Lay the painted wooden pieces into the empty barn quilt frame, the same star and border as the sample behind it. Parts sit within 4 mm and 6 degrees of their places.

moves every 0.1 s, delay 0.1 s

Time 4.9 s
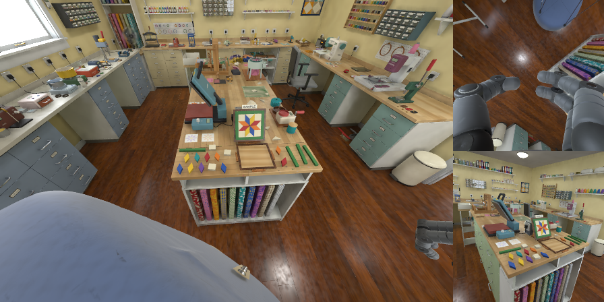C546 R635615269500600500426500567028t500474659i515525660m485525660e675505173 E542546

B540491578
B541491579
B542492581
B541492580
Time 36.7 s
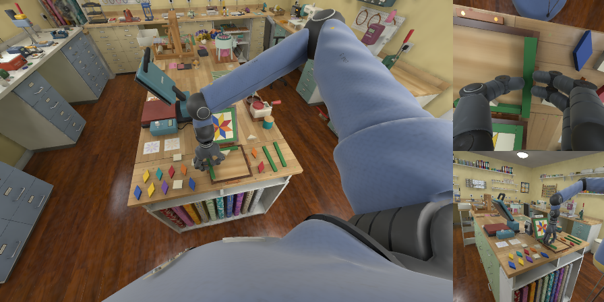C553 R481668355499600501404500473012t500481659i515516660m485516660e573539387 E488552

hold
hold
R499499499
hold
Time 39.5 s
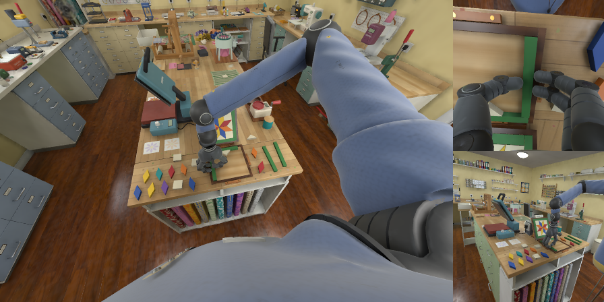C553 R482674355501600502402501478018t500478659i515519660m485519660e573544387 E488552

hold
hold
R500497498t500493500i500508500m500507500
R500494498t500487501i500513500m500513500
R499490499
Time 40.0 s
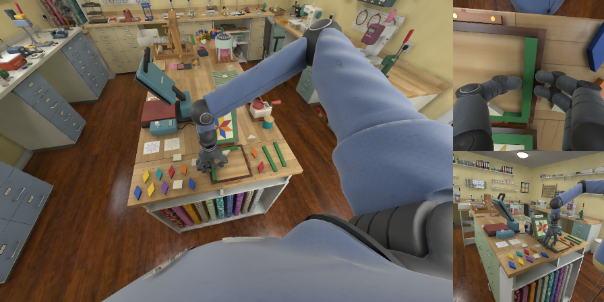C553 R483674355501600502402501478026t500475659i515523660m485523660e573544387 E488552

R497486499e500488499
R491485501
R482487505t500500499
R469492510500501500500
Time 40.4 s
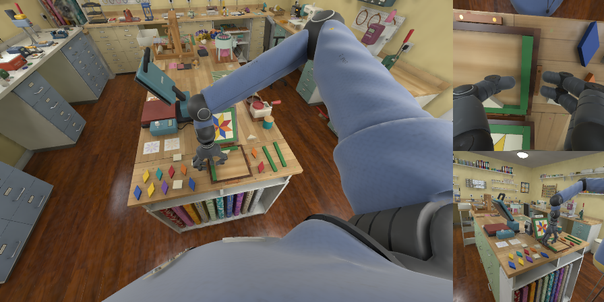C553 R480668356500600503402501478045t500465660i515533660m485533661e572539387 E488552

R458497513
R450500515499501500500e461503502
R446500516499501500500e458503501
R445500517500501500500e455504499
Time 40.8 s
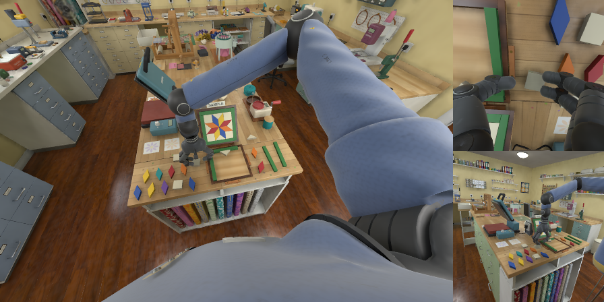C553 R461667363501600501402501480045t500466659i515533660m485533661e557539388 E488552

R446501517500501501500e456506497
R451501515500501501500
R457500513
R469500509501501501500
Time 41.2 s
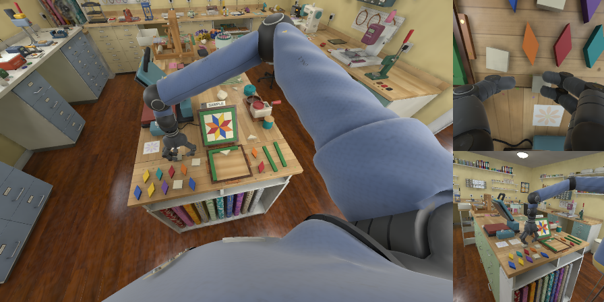C553 R439668370501600500402501481045t500466659i515533660m485533661e538540387 E488552

R482500505
R492499502
hold
hold
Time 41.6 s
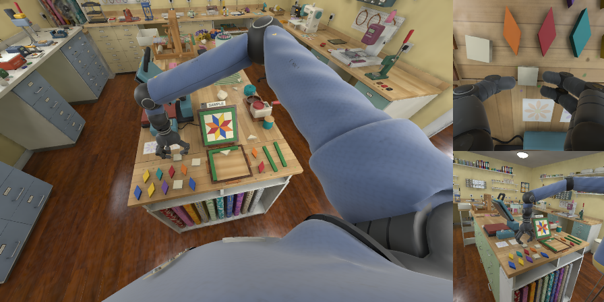C553 R432668373501600500402501482045t500466659i515533660m485533661e530542385 E488552

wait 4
R499499498
hold
R499499499
hold
R499500499
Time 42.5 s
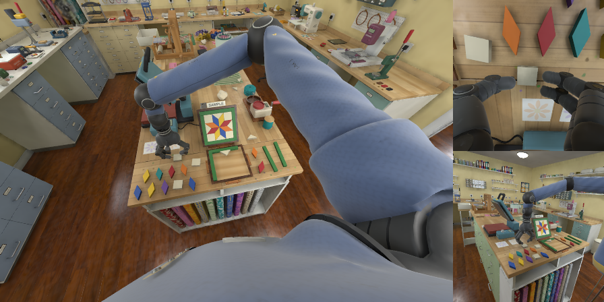C553 R432668373500600501402500482045t500466659i515533660m485533661e530542385 E488552

R500504500
R500508501
R500512501
R499514501
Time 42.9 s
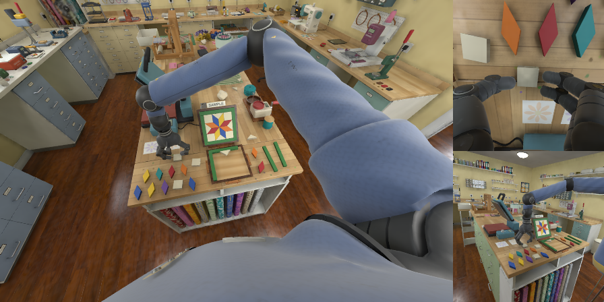C553 R432671373500600500402500482045t500466659i515533660m485533661e530543386 E488552

R499512500e498508500
R500507499e499504500
hold
hold
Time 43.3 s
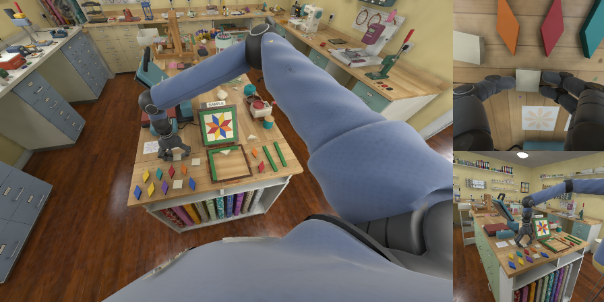C553 R432675374500600500402500482045t500466659i515533660m485533661e529546385 E488553

hold
R499499499
Rt500506500i500496500m500495500
R499499499t500507500i500495500
Ri500495500m500494500
Rt500499500i500499500m500499500
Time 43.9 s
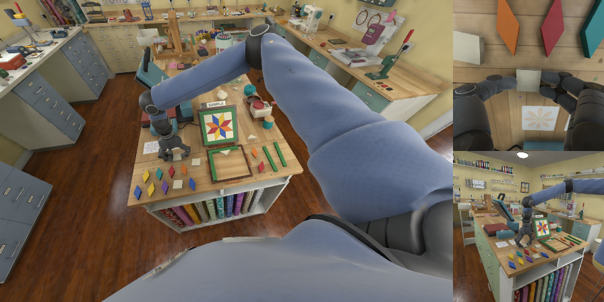C553 R432676374500600501402500482038t500470659i515530660m485530661e529546386 E488552

Rt500500499m500498499
Rt500502498i500498499m500498498
Rm500498499
R499497499m500498499
R499493499t500503499
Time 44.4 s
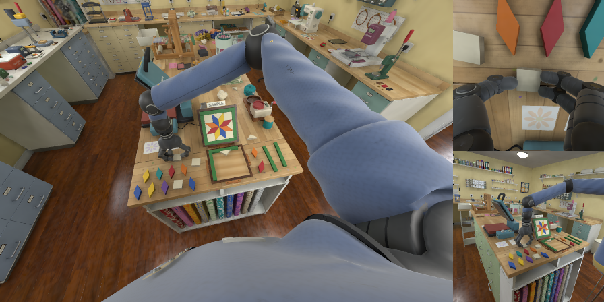C553 R432676374500600500402500482037t500470659i515529660m485529660e529546386 E488552

R500487499
R502483499
R509482499
R518484499500499500500
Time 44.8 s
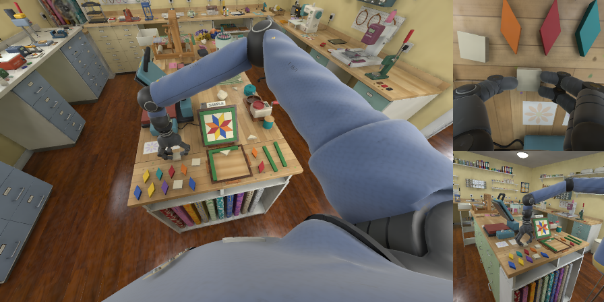C553 R432671374500600501402500482036t500470659i515529660m485529660e531543386 E488552

R533490499e532490504
R546496499
R553499499
R557500500499499499500e553498502
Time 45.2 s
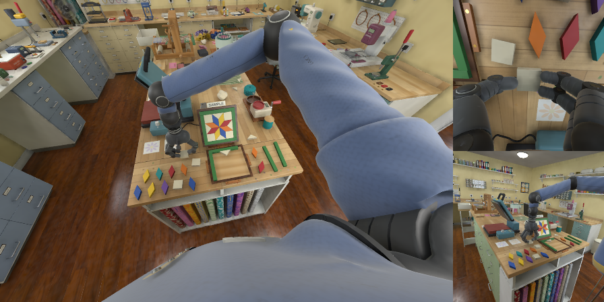C553 R446667374500600501402500481036t500470659i515529660m485529660e545539387 E488552

R558501500e556497500
R556501499e554498497
R551501498500499500500e551500495
R545500499e547500494
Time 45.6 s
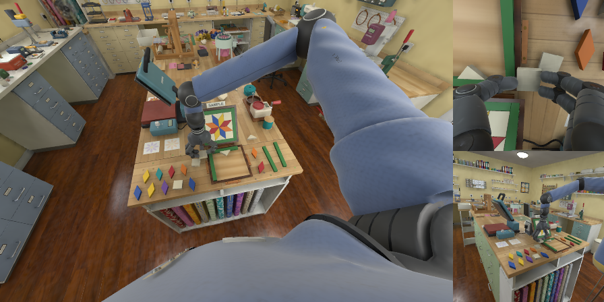C553 R472668374500600500402500480036t500470659i515529660m485529660e569538387 E488552

R533500500
R519500499
R507499499
R501499499
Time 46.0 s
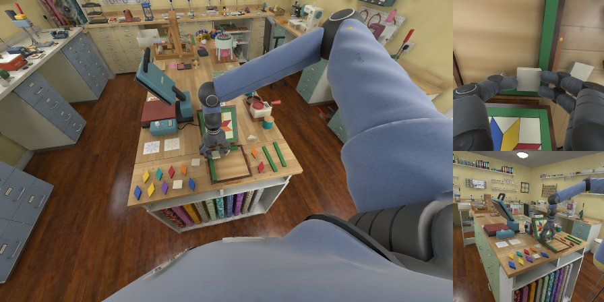C553 R486669374499600500402499479036t500470659i515529660m485529660e584538385 E488552

hold
R500499499500500499500
hold
R499500499
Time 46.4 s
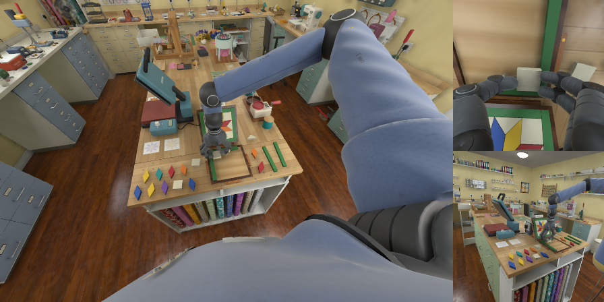C553 R487669374500600500402500479036t500470659i515529660m485529660e584538385 E488552

R499502499500499500500
R500504500
R500506500
R499506500501500500500
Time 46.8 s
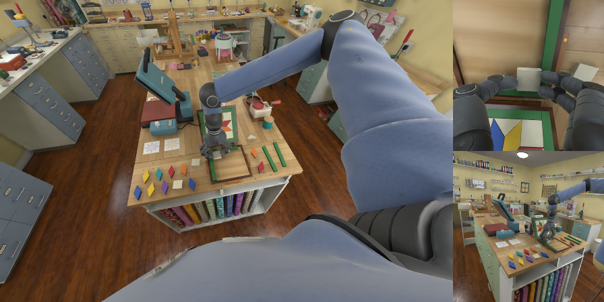C553 R487670374500600500402500478036t500470659i515529660m485529660e584539385 E488552

R499505500
R498502501
R497501502
R497501502
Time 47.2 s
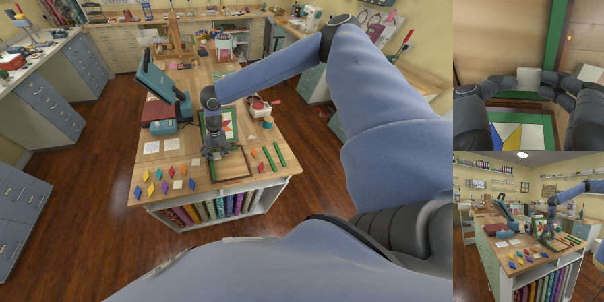C553 R487673375500600501402500478036t500470659i515529660m485529660e583541385 E488552

R498501500
R499501499
R499500499
hold
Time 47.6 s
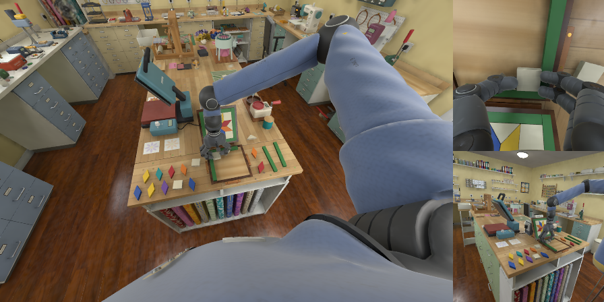C553 R487673376500600501402500478036t500470659i515529660m485529660e583541385 E488552

hold
Rt500502499i500499500m500499500
Rt500500499i500499500m500499500
R499498499t500498500i500502500m500502500
Rt500497500i500503500m500503500
R499497499t500496500i500504500m500504500
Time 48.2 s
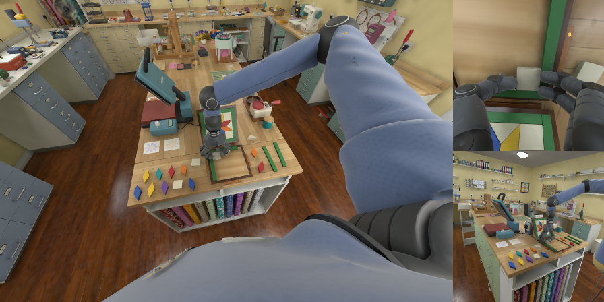C553 R486673376500600501402500478038t500469658i515529660m485529660e583541385 E488552

R500495499t500497500
R499489498
R496485497
R487486492500499500500e490491501
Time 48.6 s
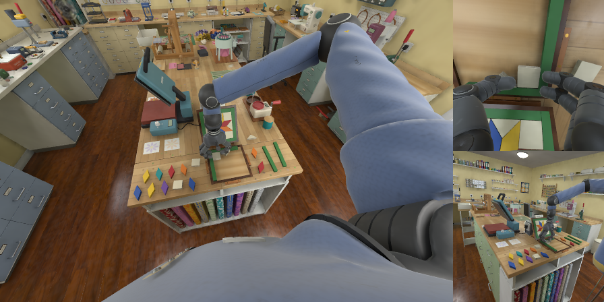C553 R486670375500600501402500478044t500466658i515533660m485532660e583540385 E488552

R476489485e477494503
R462493477500498500500e461500505
R451497471500497500500e450504506
R447500467e442506504
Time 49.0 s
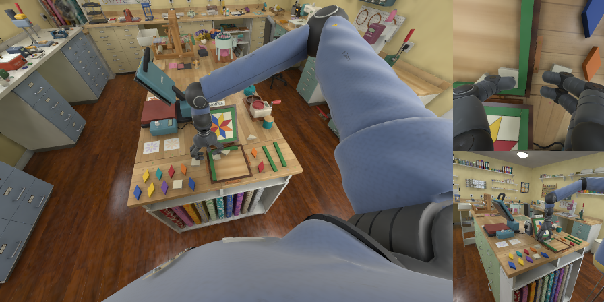C553 R473666368500600501403500476044t500466658i515533660m485533660e572537386 E488552

R446501466499498500500e440507501
R445500466499497500500
R446500466500497500500
R446500466500497501500e443508493
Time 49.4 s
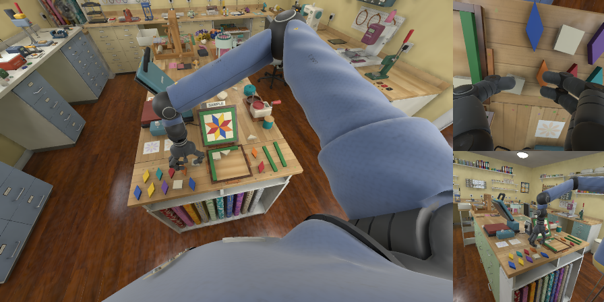C553 R453667356501600500404500473044t500466658i515533660m485533660e545539387 E488552

R445500466500497501500e442505490
R445500467500497500500
R445500467500497500500
R445500466500498501500
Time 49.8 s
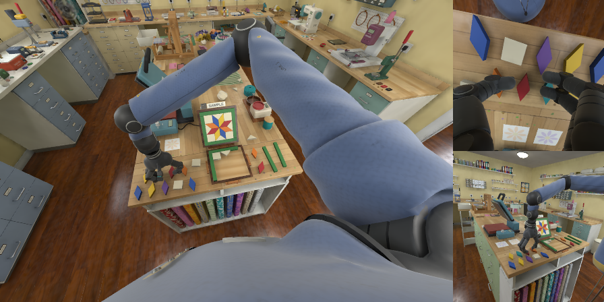C553 R426668340501600500405501468044t500466658i515533660m485533660e518542383 E488552

R446500467500498501500e447507479
R450501469500497501500e448504476
R455500471
R467499479500498501500
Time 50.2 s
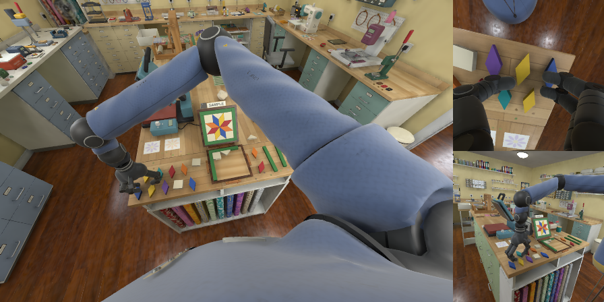C553 R403669326501600499407501464044t500466658i515533660m485533660e494546373 E488553

R480501487
R491498495
hold
hold
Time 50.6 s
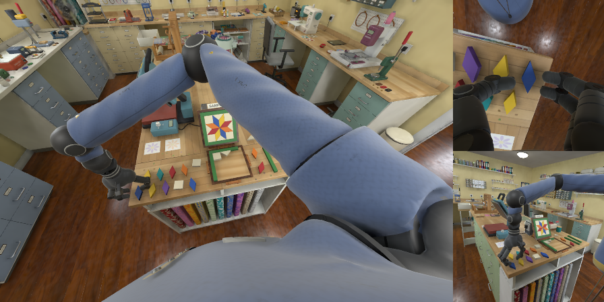C553 R395670321501600499407501463044t500466658i515533660m485533660e484547368 E488552

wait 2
R501499499
hold
R501499500
hold
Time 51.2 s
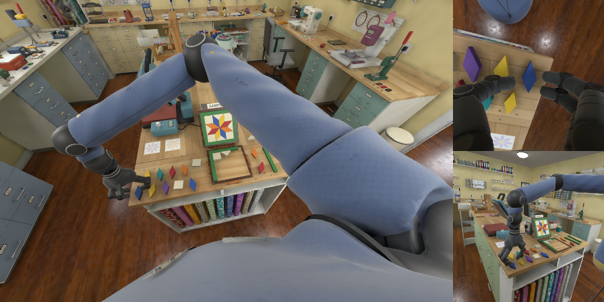C553 R395670322500600499407500463044t500466658i515533660m485533660e485547369 E488552

hold
hold
R500500499t500503500i500495500m500495500
R499503500501500500500
R498506502t500505500
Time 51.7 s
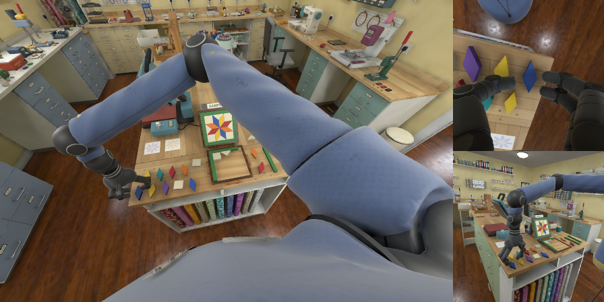C553 R395670322500600499407500463041t500467658i515531660m485531660e485547369 E488552

R497508503t500501500i500501500m500501500
R498510502500501500500t500502500i500499500m500499500
R500511500t500502500i500498500m500498500
R501509499t500500499i500499500m500499500
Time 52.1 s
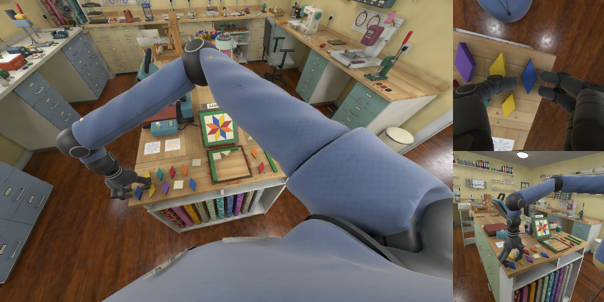C553 R394674323501600500407500463037t500469658i515529660m485529660e484550368 E488552

R500506500t500502499i500498500m500498500
R500503500t500500501i500500501m500500501
Rt500502500i500499500m500498500
Rt500502500i500499500m500499500
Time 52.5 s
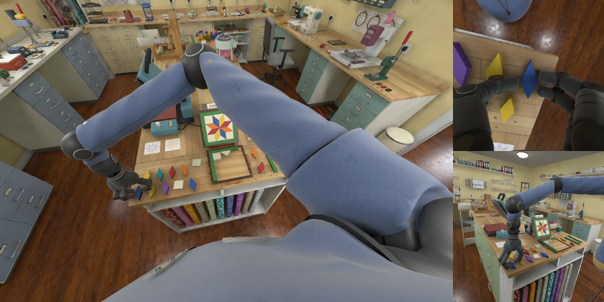C553 R394677323501600500407500464033t500471658i515527660m485527660e483552368 E488552

Rm500498499
Rt500503500i500496500m500496500
R500498499t500504500i500495500m500495500
hold
Rt500503500i500495500m500495500
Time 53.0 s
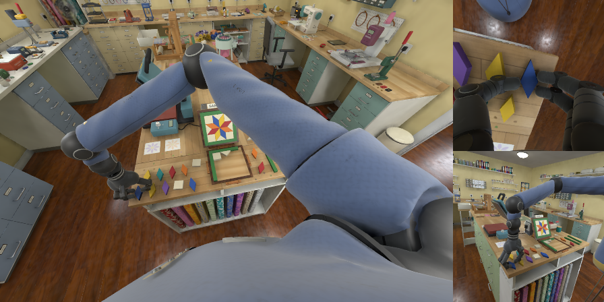C553 R394677323500600500407500464025t500475658i515523660m485523660e483552368 E488552

Rt500503500i500495500m500495500
Rt500498500i500499500m500501500
R501499499t500500499m500499499
Rt500502498i500499498
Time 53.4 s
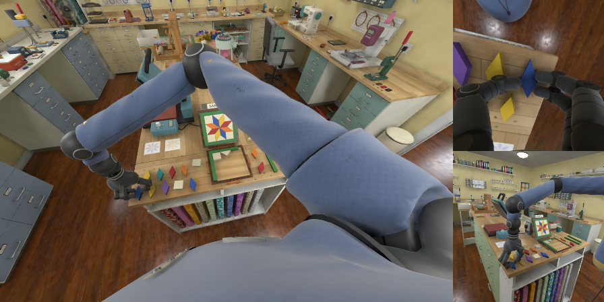C553 R394677323500600500407500464023t500475659i515521660m485521660e483552368 E488552

Rt500504499i500497499m500496499
R500496499
R500493499t500503499
R501487499
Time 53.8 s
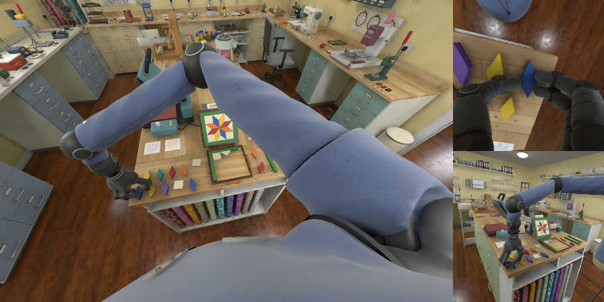C553 R394676323500600500407500464022t500475659i515520660m485520660e483552368 E488552

R503482500
R511482504500499500500
R521485509500498500500e520485511
R536490516500498500500
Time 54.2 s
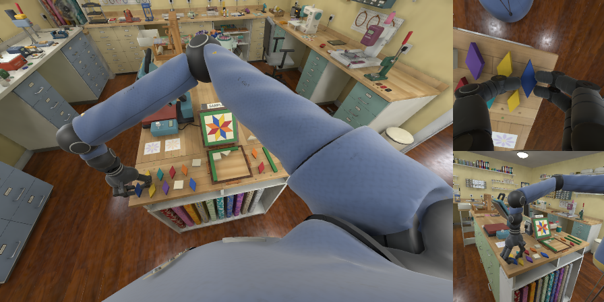C553 R398670325500600500407500463022t500475659i515520660m485520660e486548370 E488552

R547495522500497500500
R553499524500497500500
R555500525500497499500e553495521
R556500525500496499500e556493519
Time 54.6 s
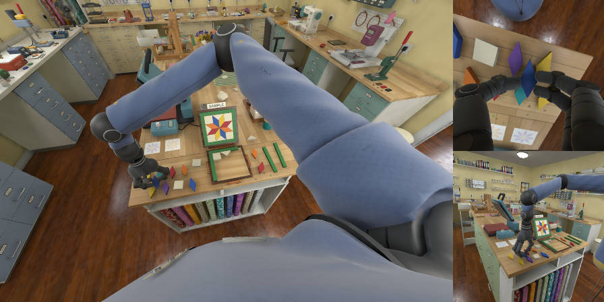C553 R415668333500600501409500459022t500475659i515520660m485520660e505544378 E488552

R556500526500496499500e559494517
R554499525500497499500e558495514
R554499525500497499500e559494511
R554500525500496499500e559495508
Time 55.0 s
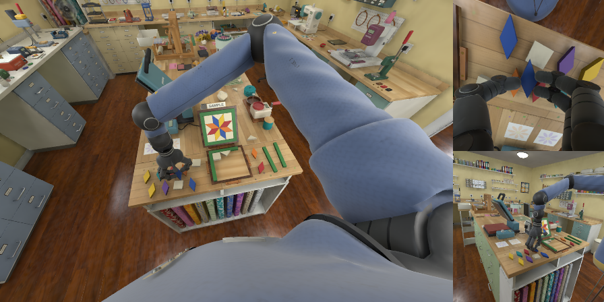C553 R440668344500600501411500454022t500475659i515520660m485520660e530541385 E488553

R555501525500496499500e560496505
R555500526500497499500e564494503
R554500525500497500500e563495499
R554499525500496499500e561495496
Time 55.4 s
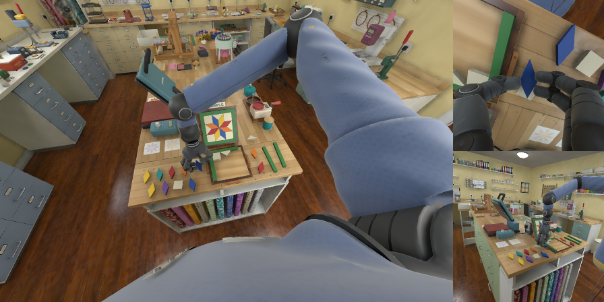C553 R468669357499600501414500449022t500475659i515520660m485520660e557538388 E488552

R554500525500496499500e560497493
R549500523500497499500e558497492
R544499520500497499500e549497490
R531499514e535498492
